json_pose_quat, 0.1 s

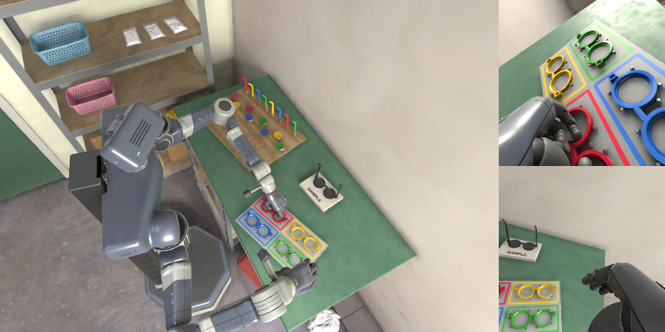R 421 -397 308, 1 39 -92, 100 6 3, 96, tips 15 -12 123, 21 106 124, 4 106 125, -13 107 122, -28 104 102. L 488 -72 5, -3 1 -100, -50 86 2, 13, tips 17 -27 107, 17 -66 108, 6 -43 69, -10 -41 61, -21 -40 55. Base. Camera 228 -619 1274, 15 53 -83, 97 -26 0
{"right": {"position": [0.421, -0.397, 0.308], "rotation": [0.134, -0.669, -0.716, -0.148], "gripper": 0.096, "thumb": [0.015, -0.012, 0.123], "index": [0.021, 0.106, 0.124], "middle": [0.004, 0.106, 0.125], "ring": [-0.013, 0.107, 0.122], "little": [-0.028, 0.104, 0.102]}, "left": {"position": [0.488, -0.072, 0.005], "rotation": [0.014, 0.261, -0.965, -0.009], "gripper": 0.013, "thumb": [0.017, -0.027, 0.107], "index": [0.017, -0.066, 0.108], "middle": [0.006, -0.043, 0.069], "ring": [-0.010, -0.041, 0.061], "little": [-0.021, -0.040, 0.055]}, "base": [0.000, 0.000, 0.000]}

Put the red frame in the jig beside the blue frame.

{"left": {"position": [0.488, -0.071, 0.004], "thumb": [0.017, -0.026, 0.107], "index": [0.017, -0.067, 0.108], "little": [-0.020, -0.040, 0.055]}}
